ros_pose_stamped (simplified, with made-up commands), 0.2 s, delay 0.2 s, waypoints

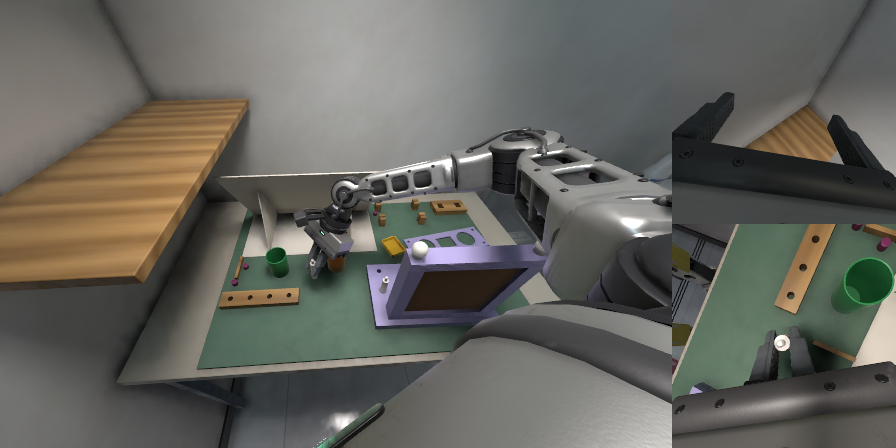R 408 -136 109, -9 50 -86, 98 18 1, 14. L 534 145 805, 85 27 -45, 30 -95 0, 110. Base. Head -29 46. Camera 111 -39 576, 61 -33 -72, -48 -88 0
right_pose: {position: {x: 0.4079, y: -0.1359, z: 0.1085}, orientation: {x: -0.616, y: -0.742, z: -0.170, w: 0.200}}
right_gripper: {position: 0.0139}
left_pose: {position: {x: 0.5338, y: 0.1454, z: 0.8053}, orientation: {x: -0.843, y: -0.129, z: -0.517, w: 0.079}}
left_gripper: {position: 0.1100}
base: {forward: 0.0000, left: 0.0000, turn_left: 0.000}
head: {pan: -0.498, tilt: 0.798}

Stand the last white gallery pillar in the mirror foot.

right_pose: {position: {x: 0.3777, y: -0.2350, z: 0.1052}, orientation: {x: -0.586, y: -0.768, z: -0.159, w: 0.205}}
right_gripper: {position: 0.0000}
left_pose: {position: {x: 0.5334, y: 0.1458, z: 0.8053}, orientation: {x: -0.843, y: -0.129, z: -0.517, w: 0.079}}
base: {forward: -0.0001, left: 0.0000, turn_left: 0.000}
